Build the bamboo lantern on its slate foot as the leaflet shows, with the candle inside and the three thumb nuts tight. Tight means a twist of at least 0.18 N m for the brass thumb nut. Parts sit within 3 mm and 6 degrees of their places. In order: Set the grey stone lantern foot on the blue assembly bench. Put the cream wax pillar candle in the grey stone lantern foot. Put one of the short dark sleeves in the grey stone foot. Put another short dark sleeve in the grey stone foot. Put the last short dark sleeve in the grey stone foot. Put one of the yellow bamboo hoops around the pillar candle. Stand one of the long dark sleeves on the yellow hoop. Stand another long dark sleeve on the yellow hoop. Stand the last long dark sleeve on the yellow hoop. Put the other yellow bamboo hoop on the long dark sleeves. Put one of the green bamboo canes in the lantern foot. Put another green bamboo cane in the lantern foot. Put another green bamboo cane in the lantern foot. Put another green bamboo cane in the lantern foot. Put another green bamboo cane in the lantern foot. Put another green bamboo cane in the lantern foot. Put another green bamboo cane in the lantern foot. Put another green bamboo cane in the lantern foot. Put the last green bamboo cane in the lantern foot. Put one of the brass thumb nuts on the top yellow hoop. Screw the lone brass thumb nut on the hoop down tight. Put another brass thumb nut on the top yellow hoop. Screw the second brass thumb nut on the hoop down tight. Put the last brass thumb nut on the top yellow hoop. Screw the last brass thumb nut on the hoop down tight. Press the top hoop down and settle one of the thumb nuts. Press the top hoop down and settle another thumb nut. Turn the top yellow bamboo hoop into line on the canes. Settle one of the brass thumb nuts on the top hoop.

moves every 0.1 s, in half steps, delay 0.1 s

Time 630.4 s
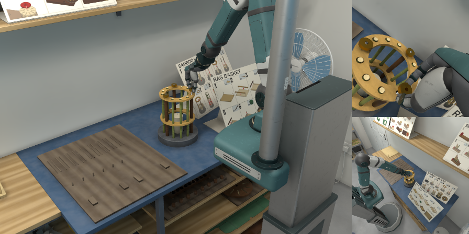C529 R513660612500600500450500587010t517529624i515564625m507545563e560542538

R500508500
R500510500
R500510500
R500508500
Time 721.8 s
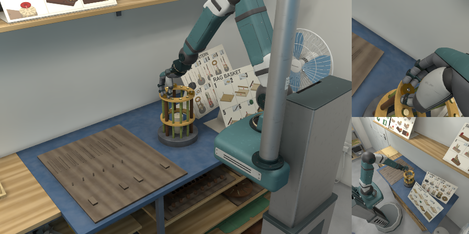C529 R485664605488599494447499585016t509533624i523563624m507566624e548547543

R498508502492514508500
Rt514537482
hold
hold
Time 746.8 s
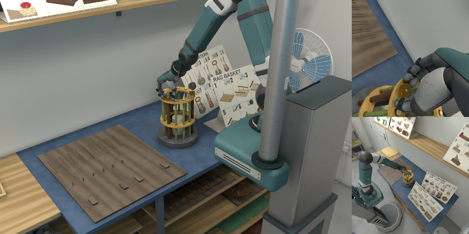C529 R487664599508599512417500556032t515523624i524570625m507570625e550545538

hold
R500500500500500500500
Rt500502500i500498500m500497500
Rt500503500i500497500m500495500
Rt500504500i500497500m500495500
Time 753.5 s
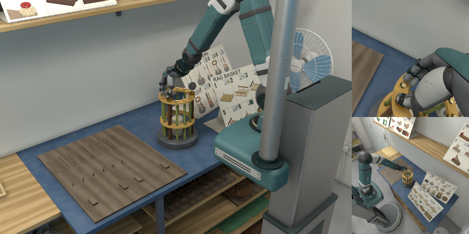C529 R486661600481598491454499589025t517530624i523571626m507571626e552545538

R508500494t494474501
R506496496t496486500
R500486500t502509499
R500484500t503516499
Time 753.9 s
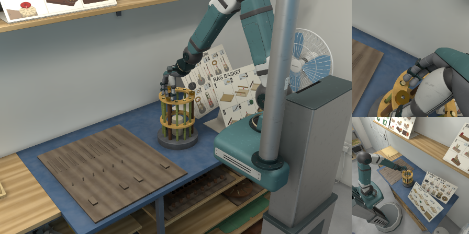C529 R487660599482598491454500589049t511507626i523571626m507571626e552544537

R500484500t503514499
R500488500
hold
hold
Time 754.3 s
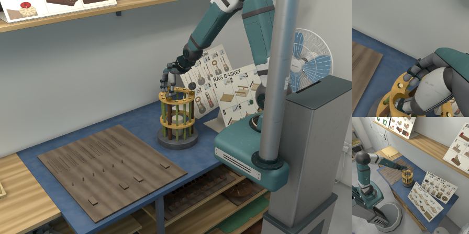C529 R487658599482598491454500589033t514522625i523571626m507571626e554543536

hold
R500482502
R500466508502498498500
R501468526506490492500
R502480544511484485500
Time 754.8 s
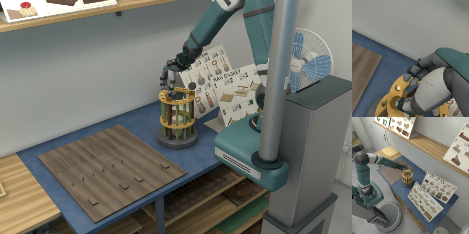C529 R487654600482598491454500589033t515523625i523571626m507571626e556542534

R501496556513480483500
R503508560515476481500
R503512560515476479500
R505512560515476481500
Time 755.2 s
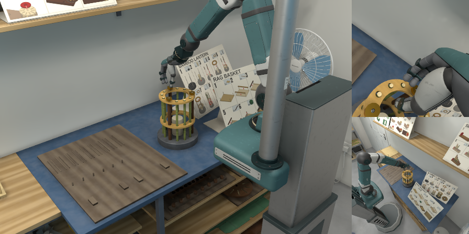C529 R487652611495600498441498581033t515523625i523571626m507571626e554544538

R505510556515478483500
R504512550513480483500
R504518536509484488500
R501522524506490492500
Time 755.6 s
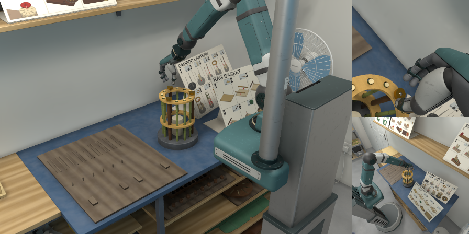C529 R488655623507599509428499570033t515523625i523571626m507571626e550548546

R501514512
hold
hold
hold
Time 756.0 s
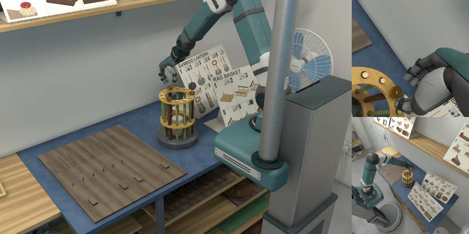C529 R489658626511599511425500566033t515523625i523571626m507571626e548550549

R500512498
R498524498
R498526498
R498522498
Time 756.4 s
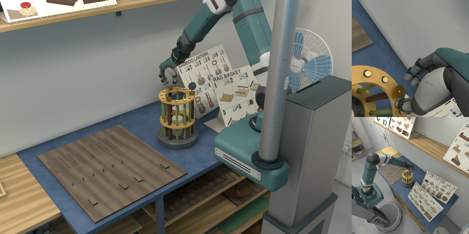C529 R489660626510599511425500566033t515523625i523571626m507571626e547551550

R500518498
R500512500
R500508500
hold
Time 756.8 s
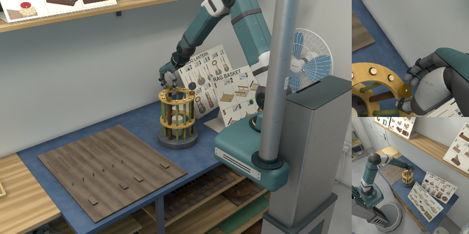C529 R488664626510599511425500566033t515523625i523571626m507571626e546552551

hold
Rt500506500i500493500m500494500
hold
Rt500506500i500493500m500494500
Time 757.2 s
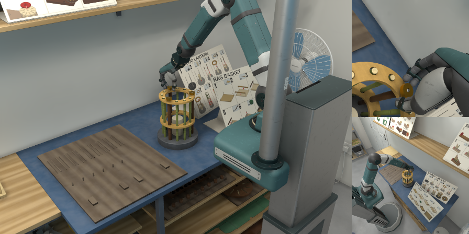C529 R488665626510599511425500566027t515525625i524568626m507568626e546552551

Rt500505500i500499500m500494500
Rt500501499i500498499m500499499
Rt501506498i500495498m500497498
Rt501512496i499492498m499494497
Rt502516495i499490497m499492497
hold
Rt501515496
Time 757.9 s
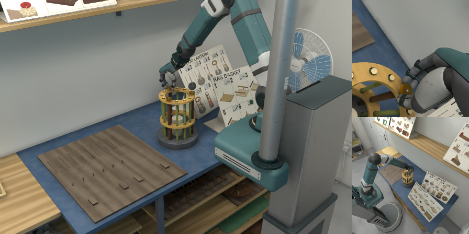C529 R488664626510599512425500567019t516530624i524564626m506564625e546552551

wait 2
R500500500t502524491i498485495m500489495
R502500500498504502500t503535484i497479492m499483492
R502500502494510504500t503536484
R502500502492514506500i497478492m499483492
R500500502490518508500t503535484
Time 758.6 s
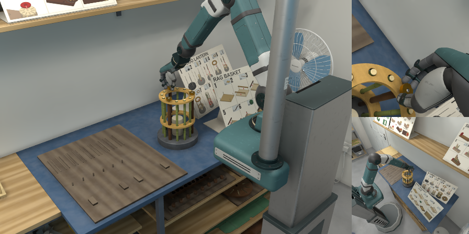C529 R488665626508599509428500569018t516531624i524564626m505563625e546552552

R500500502489524513500
R500500502487528515500
R500498502487530517500
R500498502489532519500
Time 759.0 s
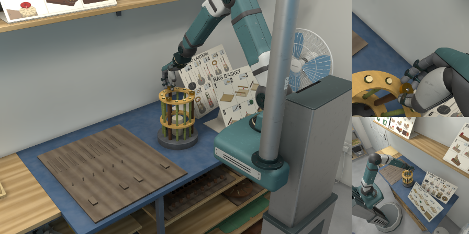C529 R489665626500600501441500580016t514531624i525562626m504562624e546552552

R500500500489532521500
R502500502491530518500t508535483i495484493m501483492
R502500502493526516500
R500500500494516510500
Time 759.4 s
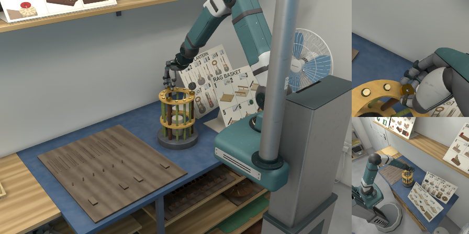C529 R488664626486599494460500592015t510531624i525559625m505563624e547552552

Rt511536483
hold
hold
Rt506519494i499492497m500491497
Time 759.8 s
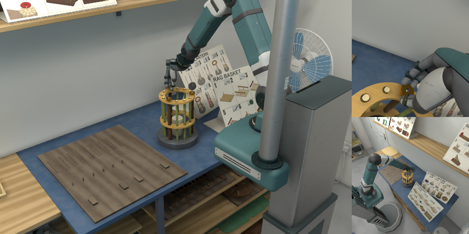C529 R488664626481598493466500594015t509531623i523560625m506563624e548552552

Rt499500500i500499500m500499500
Rt500498500i500502500m500502500
Rt500496500i499504500m500504500
Rt502492500i500509500m500508500
Rt505493500i500510499m500509500
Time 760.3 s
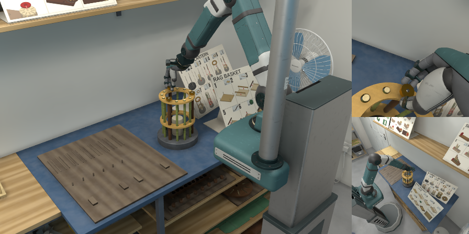C529 R488664626481598493467500594021t509528624i524562625m506566624e548552552

Rt505496501i500506500m500505501
R500500500t504500500m500499500
Rm500497501
Rt501501500
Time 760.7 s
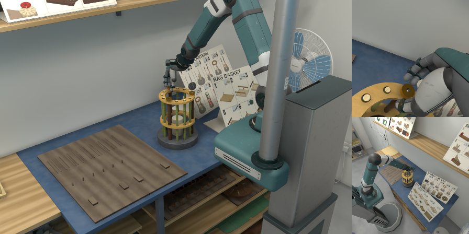C529 R488664626481598493467500594035t514522624i524571625m507573625e548552552

hold
hold
R500500500502496498500
R500500500504492494500
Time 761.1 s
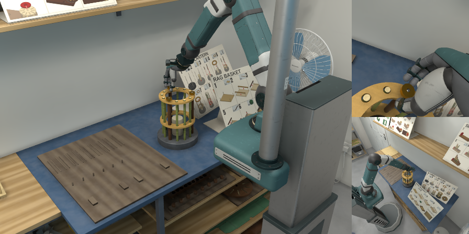C529 R488664626481598493466500594033t515523624i524570625m506570626e548552552

R500498500506486490500
R500498500505482488500
R500496500507478486500
R500496500509474484500
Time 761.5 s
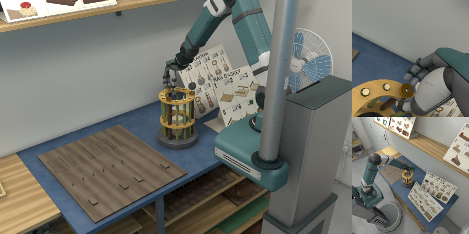C529 R489664626489599495456500590032t515523624i524570625m506570626e547552552

R498498498509472484500
R496500498509472484500
R496500498511474485500
R498502496511474485500
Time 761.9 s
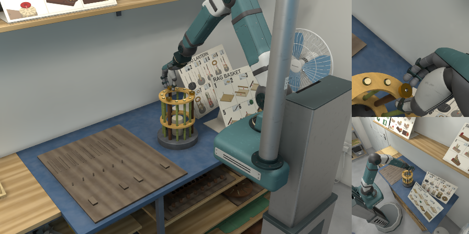C529 R488664626502600502439500579032t515523624i524570625m506570626e547552552

R498502496511476487500
R498504498510480490500
R498504498506486494500
R498502498504492496500
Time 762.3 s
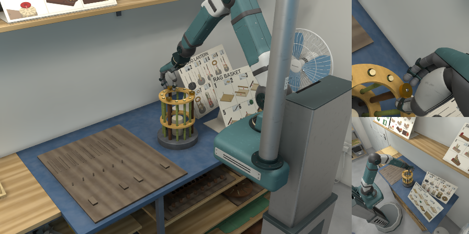C529 R488664626509599510427500568032t515523624i524570625m506570626e546552551

R500500498502496498500
hold
R500500500
Rt500504500i500495500m500494500
hold
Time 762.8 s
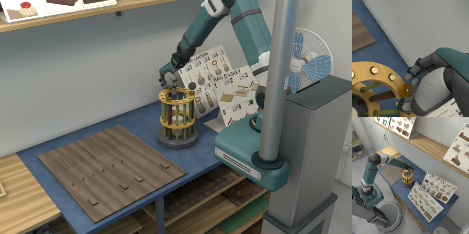C529 R488664626510599512425500566032t515523624i524570625m506570626e546552551

Rt500504500i500495500m500494500
Rt500504500i500495500m500494500
Rt500504500i500495500m500499499
Rt500501500i500495500m500500499
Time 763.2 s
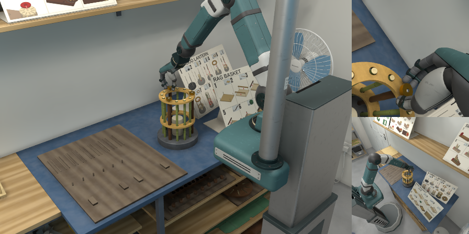C529 R488664626510599512425500566022t515527624i524565625m507565626e546552551

Rt500504499i500498499m500496498
Rt501511497i499494498m499491498
Rt502519494i499490496m499488496
Rt502520494i498489497
Ri498488496m500489495
hold
Rt501519494
Rm499489496
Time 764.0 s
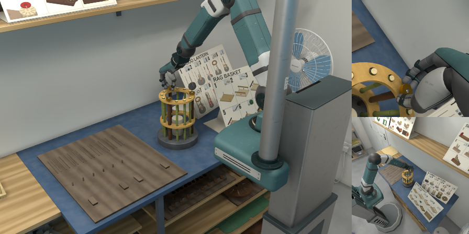C529 R488664626510599512425500566019t516529624i523564626m507563625e546552551

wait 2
R502500500496506502500
R502500500492514506500
R502500500488520511500
R502500502487526513500
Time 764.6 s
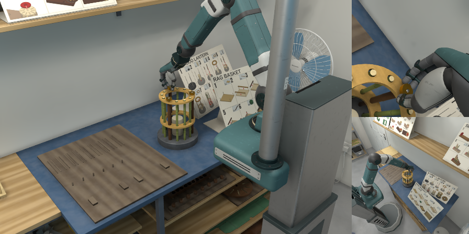C529 R488664626508599509428500570018t515530624i523563625m506563626e546552551

R502500502487530517500
R504500502487532519500
R504500502487532519500i499494498m500488495
R506500502489532521500
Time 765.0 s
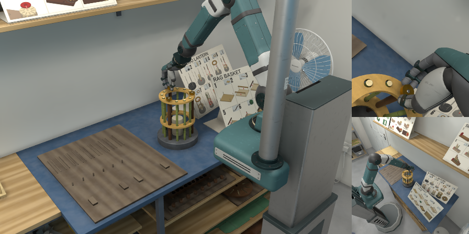C529 R488664626498600499444500583017t513530624i523560624m506564626e547552552

R506500502489532521500
R504500500491528518500
R504500500495518512500
hold
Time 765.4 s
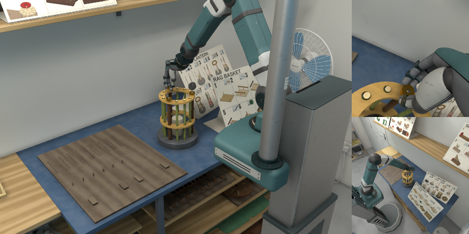C529 R488664626483598493464500593017t511530624i523560625m507565626e547552552

Rt507519494m499486495
hold
Rt506515496i499495498m499489496
Rt501505499i500498500m500496499
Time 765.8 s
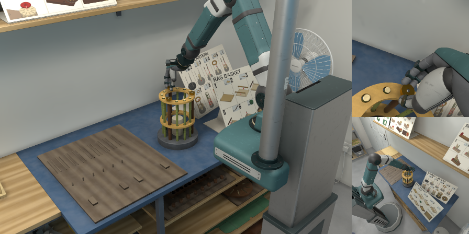C529 R488664626480598493466500594017t512530624i523560625m506564626e548552552

Rt499499500i500501500m500501500
Rt500497500i500503500m500503500
Rt500495500i500505500m500505500
Rt502494500i500508500m500505499
Rt503496500
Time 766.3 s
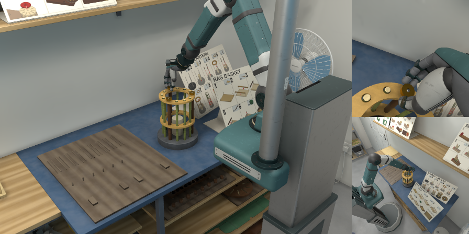C529 R488664626480598493466500594024t511527624i524564625m506568626e548552552

Rm500501499
Rt502500500
Rm500499500
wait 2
R500484500
